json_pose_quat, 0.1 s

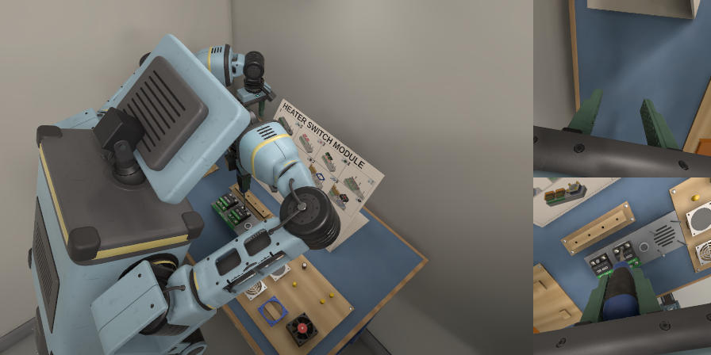R 384 8 200, 1 0 -100, -12 -99 0, 29. L 600 317 126, 1 0 -100, -100 0 -1, 51. Base. Camera 79 -553 973, 36 53 -76, 85 -53 4
{"right": {"position": [0.384, 0.008, 0.200], "rotation": [0.001, -0.998, 0.059, -0.006], "gripper": 0.029}, "left": {"position": [0.600, 0.317, 0.126], "rotation": [0.001, -0.705, 0.709, -0.003], "gripper": 0.051}, "base": [0.000, 0.000, 0.000]}

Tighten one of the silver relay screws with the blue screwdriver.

{"right": {"position": [0.384, 0.009, 0.197], "rotation": [0.003, -0.949, 0.316, -0.004], "gripper": 0.000}}
